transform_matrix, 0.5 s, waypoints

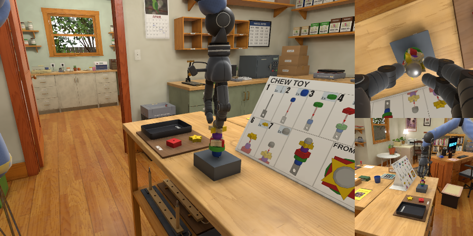R 545 -594 166, 0 0 -100, 77 64 0, 29, tips 0 -26 176, 15 25 178, -15 25 178. Base. Camera -42 -854 354, 79 54 -28, 56 -83 -2
matrix: -0.644 0.765 0.003 0.545 0.765 0.644 -0.004 -0.594 -0.005 -0.001 -1.000 0.166; gripper: 0.029; thumb: 0.000 -0.026 0.176; index: 0.015 0.025 0.178; middle: -0.015 0.025 0.178
base: 0.000 0.000 0.000

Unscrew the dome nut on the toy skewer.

matrix: 0.236 0.972 -0.003 0.545 0.972 -0.236 -0.003 -0.591 -0.004 -0.003 -1.000 0.167; thumb: 0.000 -0.027 0.176; index: 0.015 0.024 0.178; middle: -0.015 0.024 0.178
